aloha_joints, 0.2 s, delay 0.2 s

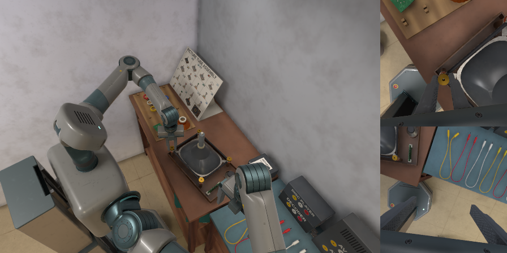R joints 123 76 -80 129 -55 115 -118, 348 -400 379, 0 0 -100, 0 -100 0, 128. L joints 97 33 -107 128 86 -76 151, 458 122 91, 0 0 -100, 84 -55 0, 25. Torso joints 635. Base. Camera 54 -508 1144, 42 50 -76, 78 -63 2
[1.688, 0.583, -1.869, 2.226, 1.505, -1.329, 2.627, 0.19, 2.142, 1.326, -1.401, 2.252, -0.963, 2.014, -2.061, 1.00, 0.635, 0.000, 0.000, 0.000]

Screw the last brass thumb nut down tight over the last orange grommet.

[1.703, 0.578, -1.886, 2.222, 1.510, -1.312, 1.791, 0.15, 2.142, 1.325, -1.401, 2.250, -0.963, 2.016, -2.062, 1.00, 0.634, 0.000, 0.000, 0.000]
